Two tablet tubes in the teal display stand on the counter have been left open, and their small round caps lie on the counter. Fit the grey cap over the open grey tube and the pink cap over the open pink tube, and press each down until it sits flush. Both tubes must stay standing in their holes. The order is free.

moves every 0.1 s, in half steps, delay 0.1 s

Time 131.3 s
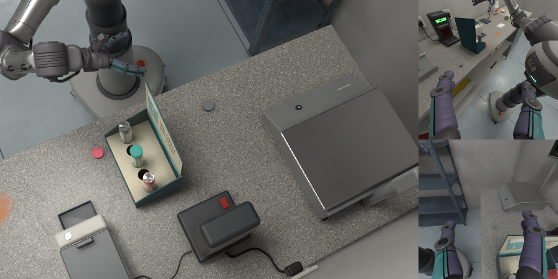C570 R483723373586539534540492409083t500450596i508549597m492549597e411744380 L525716471457553427414499550083t500550596i508451597m492451597e509696546

hold
R514500502504500501500t500504500i500496500m500496500
R533502506510498502500t500507500i500493500m500493500
R559504510514496502500t500510500i500490500m500490500
R581506514518494501500t500510500i500490500m500490500
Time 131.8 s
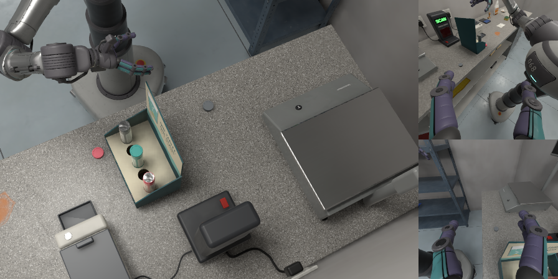C570 R490724375584537538542498409073t500457596i508542597m492542597e414741378 L525716471457553427414499550083t500550596i508451597m492451597e509696546

R592508518520498501500t500509500i500490500m500490500
R596512519518504501500t500507500i500489500m500489500
R597516517513508498500t500506500i500490500m500490500
R595520517509512495500t500505500i500496500m500496500
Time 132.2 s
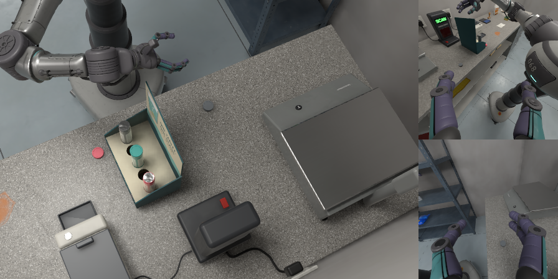C570 R512726379585532542541510409051t500467597i508529597m492529597e424731374 L525716471457553427414499550083t500550596i508451597m492451597e509696546

R592528518503518494500t500506500i500497500m500497500
R590536518499524492500t500502500i500495499m500495499
R575536515497524493500t500517497i500482496m500482496
R549532511497520495500t500499500i500499500m500499500
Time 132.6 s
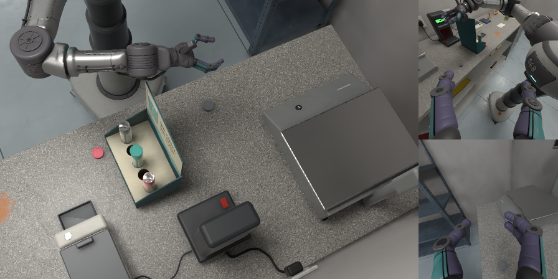C570 R531734382592528528526509404036t500474596i508521596m492521596e436724372 L525716471457553427414499550083t500550596i508451597m492451597e509696546

R533530510496516497500t500499500i500505501m500505501
R532532512496514497500t500499500i500505501m500505501
R532536516498514498500t500499500i500504500m500504500
R523544510498518502500
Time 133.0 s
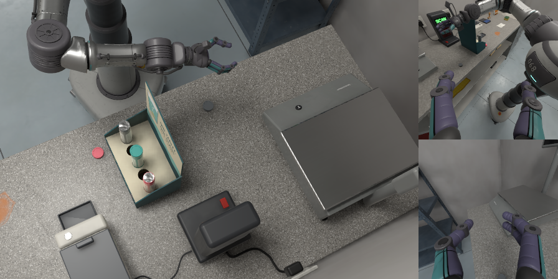C570 R539741385595527517516507401037t500475596i508524597m492524597e445714375 L525716471457553427414499550083t500550596i508451597m492451597e509696546

R514552500495522503500t500498500
R510562500493524505500
R504580501494528511500
R493592503495530515500
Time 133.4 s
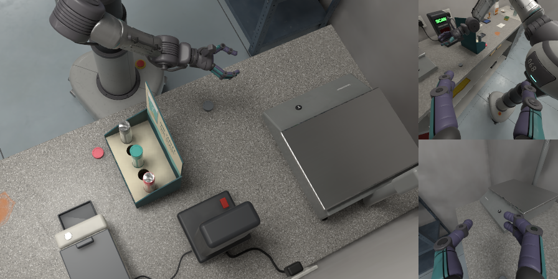C570 R541756385595532498497503400041t500473596i508526597m492526597e462702384 L525716471457553427414499551083t500550596i508451597m492451597e509696546

R481594503493528517500
R473592501493526519500
R465588500492526521500
R459582501492526521500
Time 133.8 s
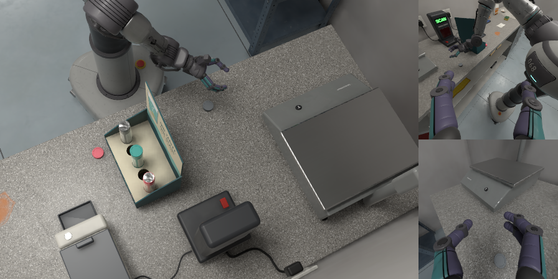C570 R536774385588543480479497402041t500473596i508526597m492526597e472705389 L525716471457553427414499550083t500550596i508451597m492451597e509696546

R457578501492526523500
R462574497492522521500
R474566495493514515500
R489556494496508510500
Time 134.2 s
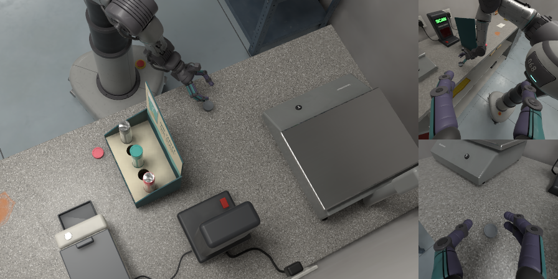C570 R528791385575554462464486408041t500473596i508526597m492526597e482713394 L525716471457553427414499550083t500550596i508451597m492451597e509696546

R501544492
R507532493
R507516497
hold
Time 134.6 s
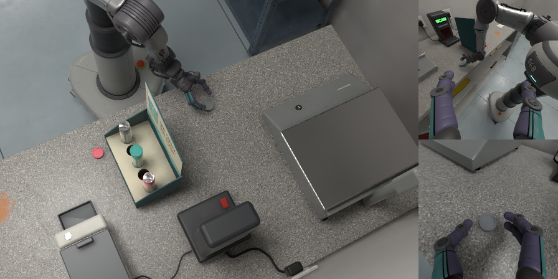C570 R528800383573555460462484409041t500473596i508526597m492526597e485723394 L525716471457553427414499550083t500550596i508451597m492451597e509696546

hold
hold
hold
R505508495
R510516492
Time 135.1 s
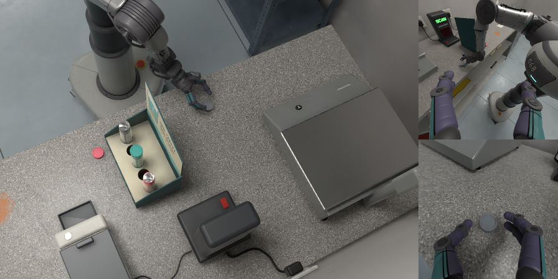C570 R528801383573555460462484409041t500473596i508526597m492526597e485723394 L525716471457553427414499550083t500550596i508451597m492451597e509696546

R509520494
R507518495t500502500i500498500m500498500
R504512499t500505500i500495500m500495500
R502508500t500508500i500491500m500491500
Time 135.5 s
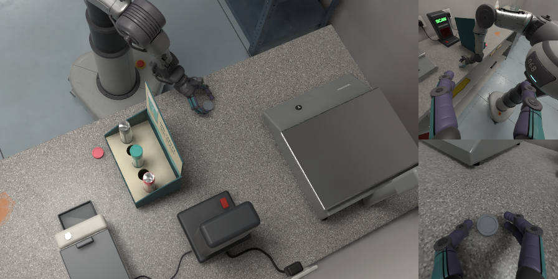C570 R530805382573555460462484409038t500475596i508524597m492524597e486727395 L525716471457553427414499550083t500550596i508451597m492451597e509696546

Rt500510500i500490500m500490500
Rt500505499i500496500m500496500
Rt500510497i500493498m500492498
Rt500515494i500490497m500487496
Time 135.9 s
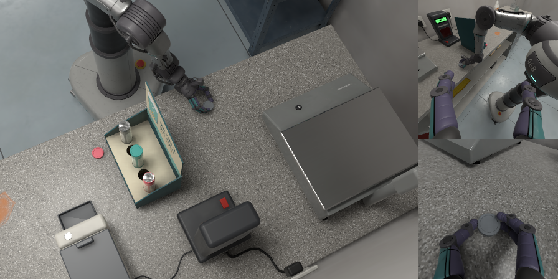C570 R530806382573555460462484409024t500482596i508516596m492519597e486728395 L525716471457553427414499550083t500550596i508451597m492451597e509696546

Rt500515494m500486495
Rt500514494i500492497m500483494
R500498500t500513496m500481494
R498488500t500511496i500497499m500480493
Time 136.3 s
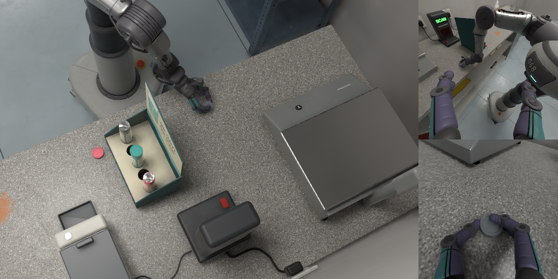C570 R530805382573555460462484409016t500486594i508506593m492520597e486728395 L525716471457553427414499550083t500550596i508451597m492451597e509696546

R492476499
R472468499500502498500
R449466499e482462487
R428474495498502500500e477470482
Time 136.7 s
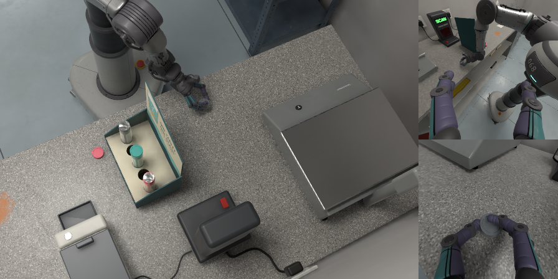C570 R524799381573555459461484409015t500486595i508504593m492520597e484721393 L525716471457553427414499550083t500550596i508451597m492451597e509696546

R412484495496504501500
R405490496
R403492497498504500500
R403494497
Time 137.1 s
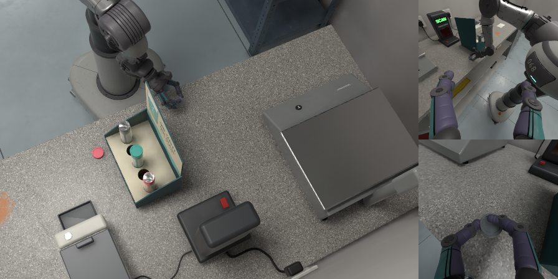C570 R507797380572554457459482410015t500486595i508504593m492520597e478719388 L525716471457553427414499550083t500550596i508451597m492451597e509696546

R405494496498504500500
R405494496
R404494493498502502500
R407486488498504502500e467510480
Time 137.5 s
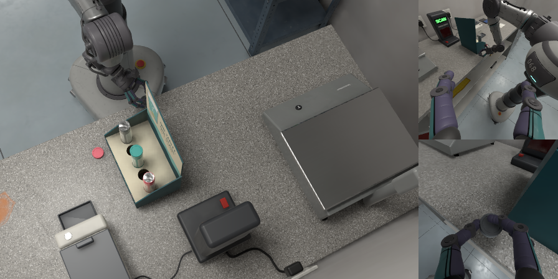C570 R482795379571554454457481412015t500486595i508504593m492520597e468722380 L525716471457553427414499550083t500550596i508451597m492451597e509696546

R414474481498504500500e474500487
R437456465498504500500
R462440451498504502500
R485430445498504502500
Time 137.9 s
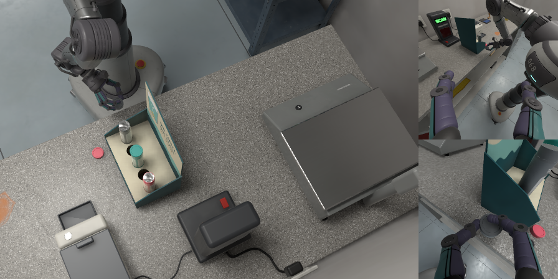C570 R469788373569553451454480413015t500486595i508504593m492520597e464720379 L525716471457553427414499551083t500550596i508451597m492451597e509696546

R500430443498504500500
R505438448498504500500
R506448456
R504460468
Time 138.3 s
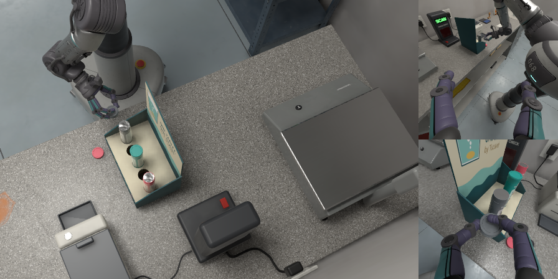C570 R469773362568553449452479415015t500486595i508504593m492520597e467704386 L525716471457553427414499551083t500550596i508451597m492451597e509696546

R502472478498502500500
R502486488
R500496498
Rt500511497m500479493
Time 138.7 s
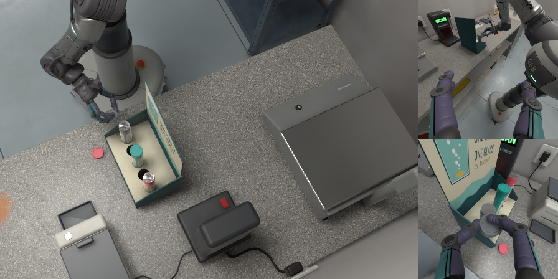C570 R469768357567552448451478415015t500486595i508504593m492520597e468699390 L525716471457553427414499550083t500550596i508451597m492451597e509696546

hold
R502500498
R516500491501500504500t500513495i500499500m500479492e516502511
R527500484501500506500e525498519
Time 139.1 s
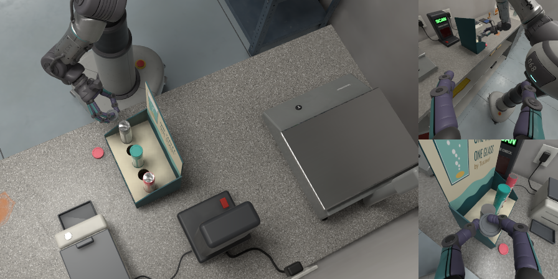C570 R470768357567553448452478415015t500485596i508504593m492519597e469699391 L525716471457553427414499550083t500550596i508451597m492451597e509696546

R531502483501500506500t500512496i500500501m500482494e521498518
R529504485501500506500t500511496i500501501m500483494
R518504489
R507504493t500510497i500502501m500484495
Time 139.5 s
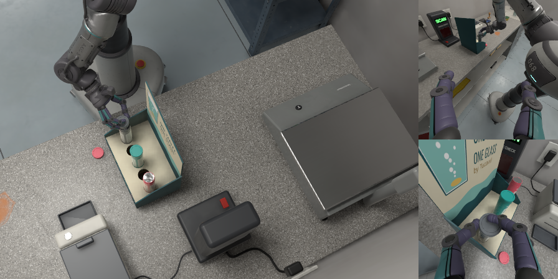C570 R476769353565556448453477415015t500485596i508504594m492519597e473699394 L525716471457553427414499550083t500550596i508451597m492451597e509696546

R503506496t500509497m500485495
R500508500t500508497
R500508500t500508498i500502501
R500510500i500501500m500484495
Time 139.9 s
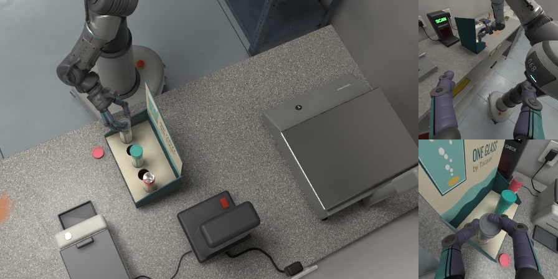C570 R477771353565556448453476415016t500485596i508506594m492519597e473700393 L525716471457553427414499550083t500550596i508451597m492451597e509696546

R498510500502500500500t500509497m500482494
R498506500t500510497i500500499m500483495
Rt500509497m500485496
hold
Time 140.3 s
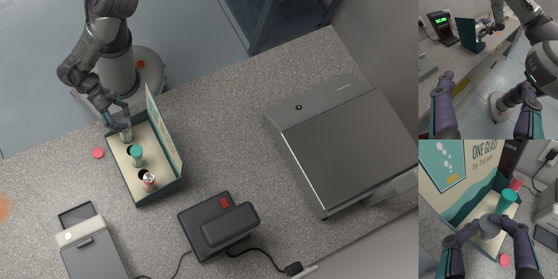C570 R477771353565556448453476415017t500485596i508506594m492519597e473700393 L525716471457553427414499550083t500550596i508451597m492451597e509696546

Rt500510496i500499500m500482494
R500508500t500512496i500498500m500480493
R500510500t500513495i500497499m500479492
R500510500i500497499
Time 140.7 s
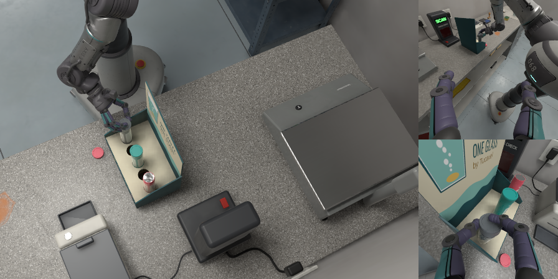C570 R477772353565556448453476415016t500485596i508506594m492519596e473701392 L525716471457553427414499550083t500550596i508451597m492451597e509696546

Rm500482494
R498512500t500511496
Rm500479493
R498514500t500515493m500482495
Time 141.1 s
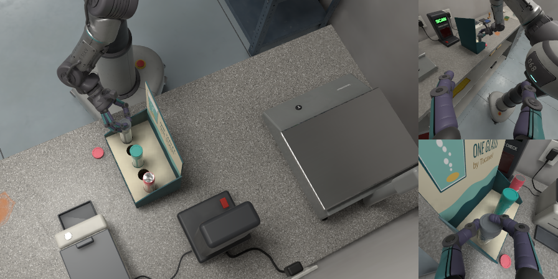C570 R477772353565556448453476415016t500486596i508506593m492520596e473701392 L525716471457553427414499550083t500550596i508451597m492451597e509696546

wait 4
R498514500
R498516500
hold
hold
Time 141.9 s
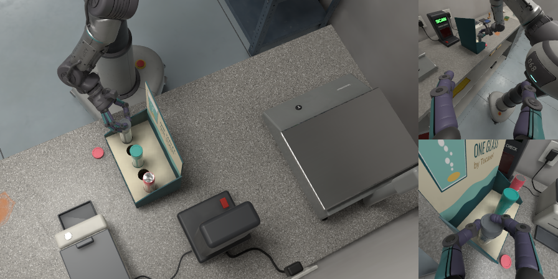C570 R477772353565555448453476415016t500488595i508508593m492521597e473701392 L525716472457553427414499551083t500550596i508451597m492451597e509696546

hold
R498518498
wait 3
R498500498502500500500
R496496497504500503500
R498496498502500498500
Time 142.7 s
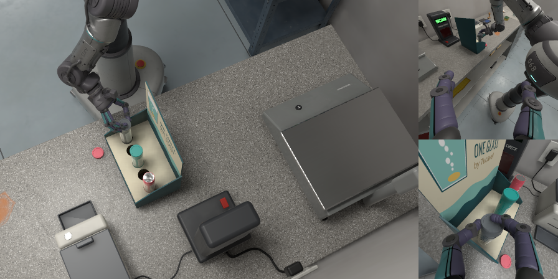C570 R477772353565555448452476415015t500488595i508507593m492522597e473701392 L525716471457553427414499550083t500550596i508451597m492451597e509696546

R500492502497500491500t500511495i500499500m500481495
R498488500493500483500t500508497i500503501m500483496
R498486500490500476500
R498484500491500472500
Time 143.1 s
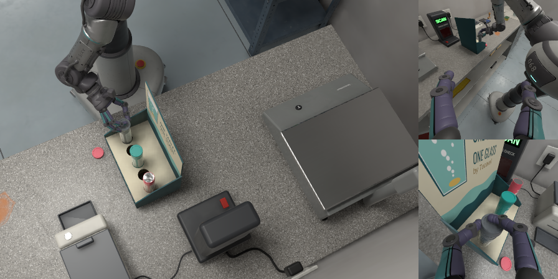C570 R477770353568550447451477416014t500488595i508505593m492522597e471701391 L525716471457553427414499550083t500550596i508451597m492451597e509696546

R498486500491500472500i500501501
R500488502490500476500
R500492500493500483500t500505498i500503501m500487497
R500496500495500491500
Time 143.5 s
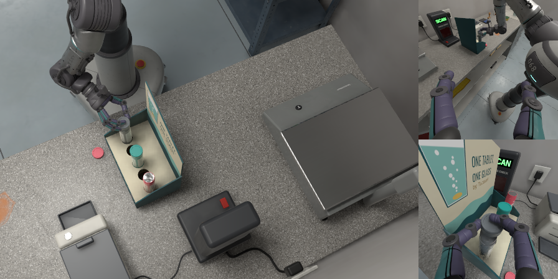C570 R476767353577530444446482417015t500487595i508507594m492521597e464703385 L525716471457553427414499550083t500550596i508451597m492451597e509696546

Rm500488498
hold
hold
R498506502505500507500
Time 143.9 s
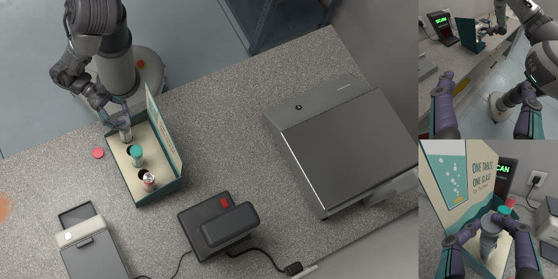C570 R477766353578527443446482418017t500486595i508509595m492521598e464704384 L525716471457553427414499550083t500550596i508451597m492451597e509696546

R497512504508500514500
R497514504508500514500
R498512502506500511500
R500510500
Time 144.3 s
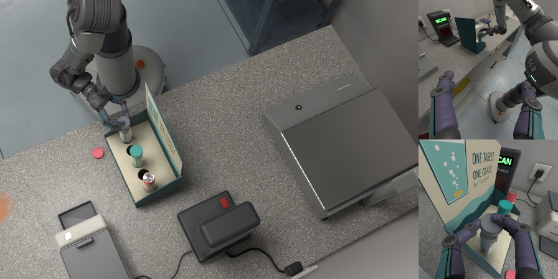C570 R476769353575536445448482417017t500486595i508509595m492521598e466703386 L525716471457553427414499550083t500550596i508451597m492451597e509696546

R500506500500500502500
hold
hold
R500500502
R500502502
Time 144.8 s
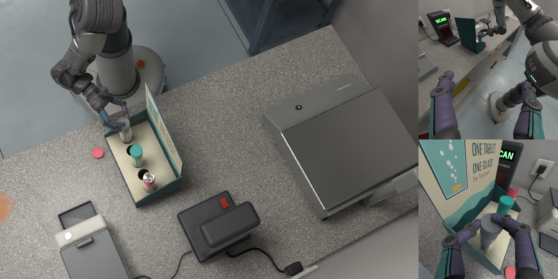C570 R476770353574538445448481417017t500486595i508509595m492521598e466703386 L525716471457553427414499550083t500550596i508451597m492451597e509696546

R500504502
R500506500
R500508500
R498508500i500499500m500487497
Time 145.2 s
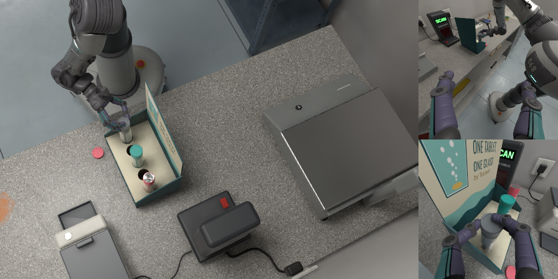C570 R476771354574538445448481417017t500486595i508509595m492521598e466704385 L525716471457553427414499550083t500550596i508451597m492451597e509696546

Rt500508497i500498500m500486496
R500508498t500510497i500497500m500485496
Rt500511496i500496499m500483495
Rt500513495i500495499m500482495
Rt500514494i500493498m500481494
hold
R498506498
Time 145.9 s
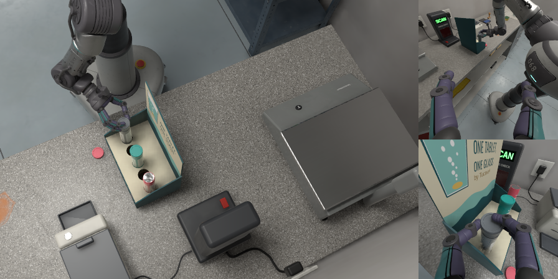C570 R476771354574537444448480417017t500487595i508510595m492521598e466705385 L525716471457553427414499550083t500550596i508451597m492451597e509696546

hold
R500506498
hold
hold
R500508498
Rt500513494i500495499
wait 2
R500506500497500504500
R500502500493500505500e511506504
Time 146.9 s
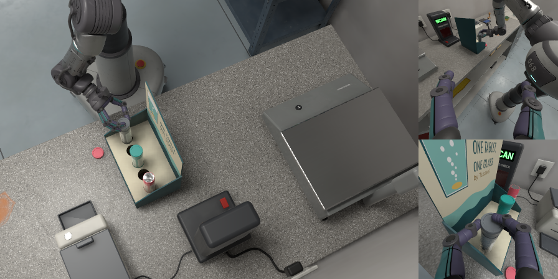C570 R476771354574537444448480417017t500487595i508510595m492521598e466705385 L525716471457553427414499550083t500550596i508451597m492451597e509696546

R500502500489500506500
R500500502487500506500
R500498502491500505500
R500500500493500503500t500510496i500500501m500483495
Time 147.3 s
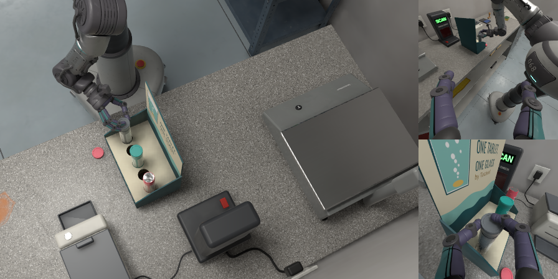C570 R476771354573535441449471419016t500487595i508508595m492521598e468706385 L525716471457553427414499550083t500550596i508451597m492451597e509696546

Rt500506498i500505502m500485496
Rm500486496
R500498502t500505498m500487496
Rt500503499i500501500m500489497
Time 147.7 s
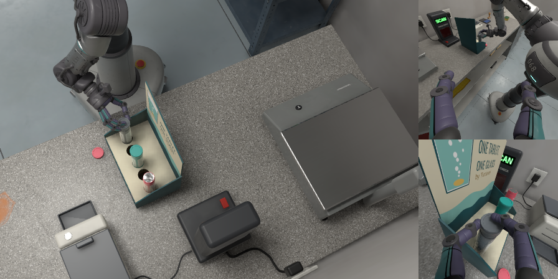C570 R476771354573534440449468420018t500486595i508510596m492521598e468706386 L525716471457553427414499550083t500550596i508451597m492451597e509696546

Rm500490498
R500500498t500506498i500499499m500490498
R500502498t500508498i500499499
R500502500504500499500
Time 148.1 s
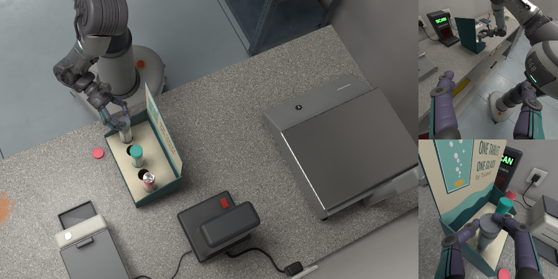C570 R476771354573534440449468420019t500485596i508510596m492520597e468706385 L525716471457553427414499550083t500550596i508451597m492451597e509696546

R498502500507500497500
R498502498509500495500m500489497
R498504498511500494500t500506498
R498504500509500494500
